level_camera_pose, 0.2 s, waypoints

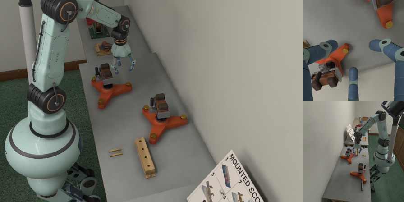R -135 968 1321, 0 100 1, 58 -1 81, 59, tips 0 -38 146, 32 19 147, -33 19 146. Base. Camera 1237, 1 67 74, 100 -1 0
R466742580500600501558499581059t500500500i500500500m500500500 B500500500

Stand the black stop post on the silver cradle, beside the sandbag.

R472740575500600500565500576060
